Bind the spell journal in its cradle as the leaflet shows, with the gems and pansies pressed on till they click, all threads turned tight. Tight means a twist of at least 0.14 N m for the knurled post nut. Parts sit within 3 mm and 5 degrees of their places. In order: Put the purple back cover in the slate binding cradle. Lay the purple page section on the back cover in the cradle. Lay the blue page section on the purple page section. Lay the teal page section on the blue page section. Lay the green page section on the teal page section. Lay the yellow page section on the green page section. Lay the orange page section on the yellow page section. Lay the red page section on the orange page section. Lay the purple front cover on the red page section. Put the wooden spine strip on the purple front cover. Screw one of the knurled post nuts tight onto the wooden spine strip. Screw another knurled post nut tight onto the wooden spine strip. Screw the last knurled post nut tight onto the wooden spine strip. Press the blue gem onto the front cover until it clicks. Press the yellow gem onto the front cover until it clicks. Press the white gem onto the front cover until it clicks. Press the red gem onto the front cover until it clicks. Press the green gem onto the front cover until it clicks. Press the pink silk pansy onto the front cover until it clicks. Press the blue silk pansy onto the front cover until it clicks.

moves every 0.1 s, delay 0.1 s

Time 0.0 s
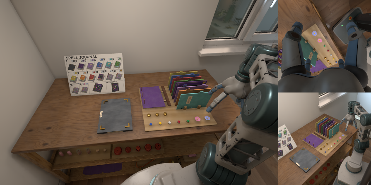C543 R605616358500600500406500466161t500407658i593500658m500593658r407500658e571549295

hold
R500498500
R500491500e500492500
R500483500e500483500
R500476500e500477500
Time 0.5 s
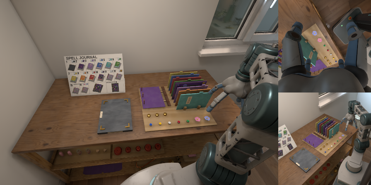C543 R605616358500600500406500466161t500407658i593500658m500593658r407500658e571549295

R500473500e500477500
R500474500e500478500
R500478500e500479500
R500480500e500479500
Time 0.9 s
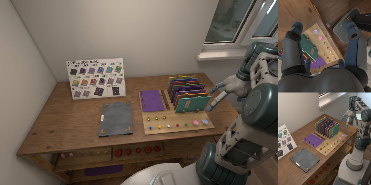C543 R606614358500600500406500466161t500407658i593500658m500593658r407500658e571550295

R500479500e500479500
R500479500e500479500
R500483500e500479500
R500490500e500483500
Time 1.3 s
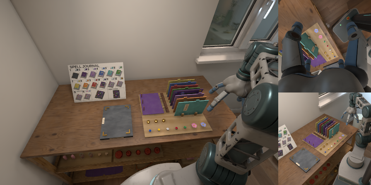C543 R606615358500600500406500466161t500407658i593500658m500593658r407500658e571550295

hold
hold
hold
hold
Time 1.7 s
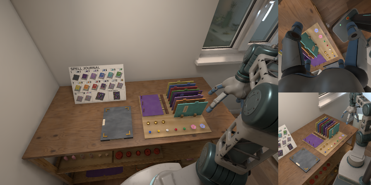C543 R606616358500600500406500466161t500407658i593500658m500593658r407500658e571549295

hold
B500500499
B498500494
B495500484
B492500473
B489500462
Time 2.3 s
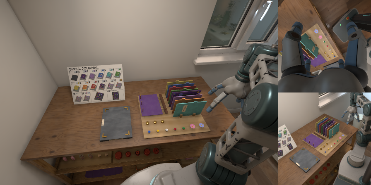C543 R606616358500600500406500466161t500407658i593500658m500593658r407500658e571549294

R501500499 B486501453
B484501444
B482501438
B479501433
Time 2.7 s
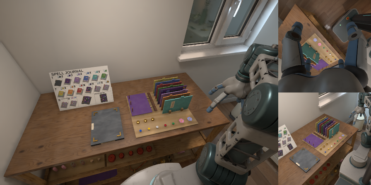C543 R606616358500600500406500466161t500407658i593500658m500593658r407500658e571549295

B477502427
B477502423
B477502421
B476502422
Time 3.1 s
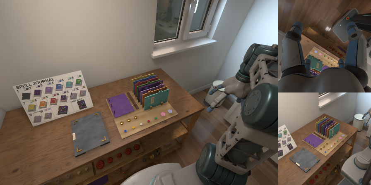C543 R606616358500600500406500466161t500407658i593500658m500593658r407500658e572549292

B476502422
B477502424
B478502427
B479502433
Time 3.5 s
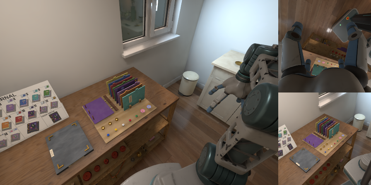C543 R606616358500600500406500466161t500407658i593500658m500593658r407500658e572549292

B481501440
B484501447
B486501454
B489501463
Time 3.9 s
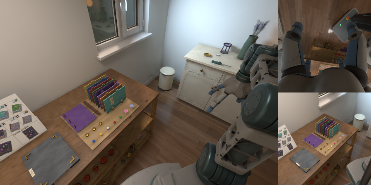C543 R606616358500600500406500467161t500407658i593500658m500593658r407500658e571549295

B492501474
R499500501 B495501484
R498500502 B499500492
B505500490
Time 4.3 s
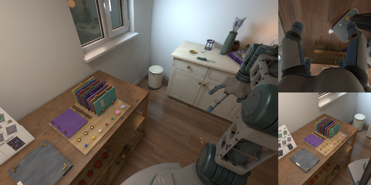C543 R606616358500600500406500467161t500407658i593500658m500593658r407500658e571549295

R499500501 B512500478
B519500462
R501500499 B525499448
R501500500 B530498437
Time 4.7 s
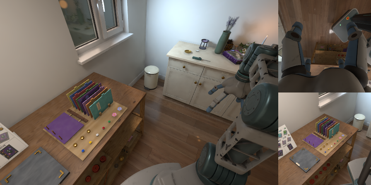C543 R605616358500600500406500466161t500407658i593500658m500593658r407500658e571549295

R501500500 B535498429
B538498426
B539497424
B538497424
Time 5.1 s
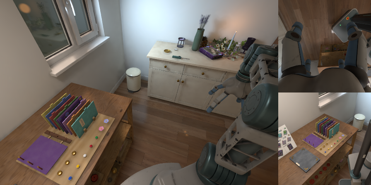C543 R606616358500600500406500466161t500407658i593500658m500593658r407500658e571549295

B535497430
B531498439
B526498449
B520499461
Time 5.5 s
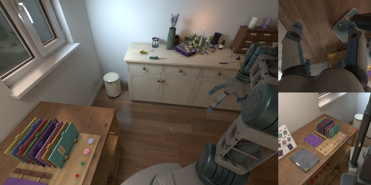C543 R606616358500600500406500466161t500407658i593500658m500593658r407500658e571549295

B513499476
R499500500
B502499504
B502499514
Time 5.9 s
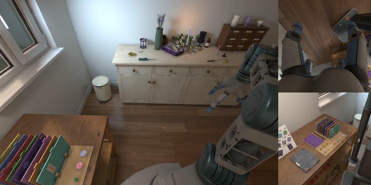C543 R606616358500600500406500467161t500407658i593500658m500593658r407500658e571549295

B504499523
R499500501 B506500532
B507500540
R499500501 B508500547
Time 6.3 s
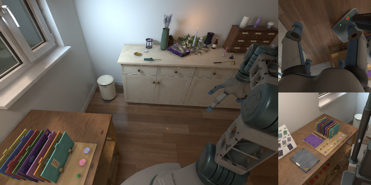C543 R605616358500600500406500467161t500407658i593500658m500593658r407500658e571549295

B510500554
B511500561
R499500501 B512500567
B513500572
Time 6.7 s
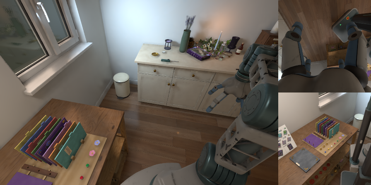C543 R605616358500600500406500466161t500407658i593500658m500593658r407500658e570549296

B514500577
B515501581
B515501584
B515501584
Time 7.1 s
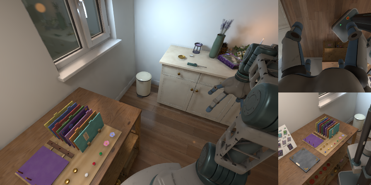C543 R605616358500600500406500466161t500407658i593500658m500593658r407500658e571549295

R499499500 B516501584
B516501584
B515501583
B514501581
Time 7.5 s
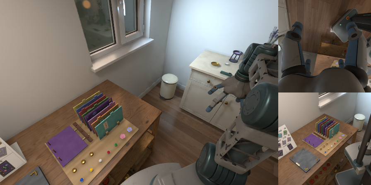C543 R605616358500600500406500466161t500407658i593500658m500593658r407500658e569549296

B514501576
B514501572
B513501566
B511500560
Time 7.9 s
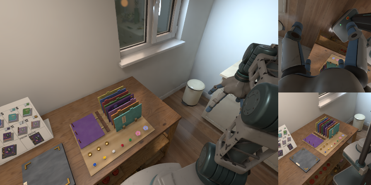C543 R605616358500600500406500466161t500407658i593500658m500593658r407500658e570549296

R501500499 B509500552
B508500545
B507500537
B506500528
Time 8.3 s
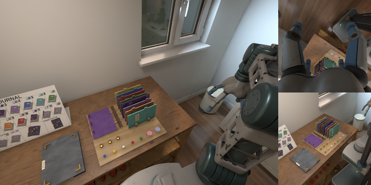C543 R605616358500600500406500466161t500407658i593500658m500593658r407500658e570549296

B504500518
R501500499 B502500509
hold
hold
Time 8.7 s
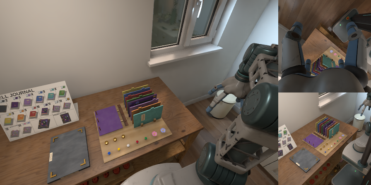C543 R605616358500600500406500466161t500407658i593500658m500593658r407500658e571549295

hold
hold
R498500500t500512500i488500500m500488500r512500500 B500500500
R497500500
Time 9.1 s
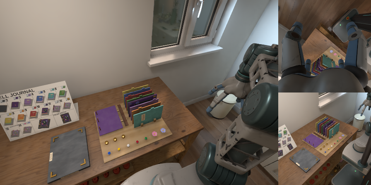C543 R605616358500600500406500467161t500409658i591500658m500591658r409500658e571549295

Rt500511500i489500500m500489500r511500500
Rt500510499i490500499m500490499r510500499
Rt500511500i490500500m500490500r510500500
Rt500511500i489500500m500489500r511500500
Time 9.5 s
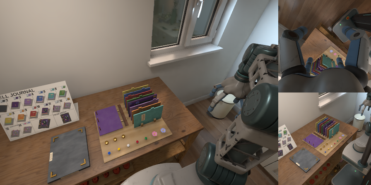C543 R605616358500600500406500466135t500424658i578500658m500578658r422500658e570549294

Rt500512500i489500500m500489500r511500500
Rt500511500i489500500m500489500r511500500
Rt500511500i489500500m500489500r511500500
Rt500512500i489500500m500489500r511500500
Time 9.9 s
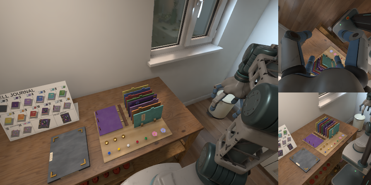C543 R605616358500600500406500466108t500438658i565500658m500565658r435500658e570549294

Rt500512500i489500500m500489500r511500500
R498500503t500512500i489500500m500489500r511500500
R493502512500498500500t500512500i488500500m500488500r512500500
R482505528500495500500t500513500i488500500m500488500r512500500
